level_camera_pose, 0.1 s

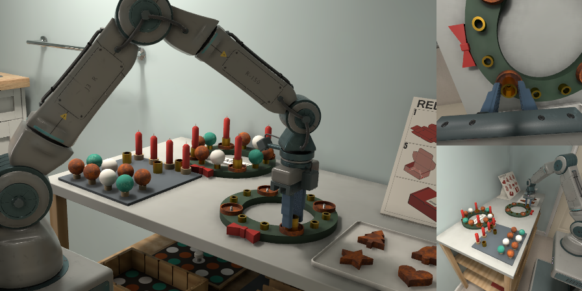R 171 445 1001, 1 100 0, 65 -1 76, 30. Base. Camera 491, 1 28 96, 100 -3 0
R543611500501600500565499576030 B500500500

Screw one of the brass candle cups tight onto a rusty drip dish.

R543611500501600500565499576025
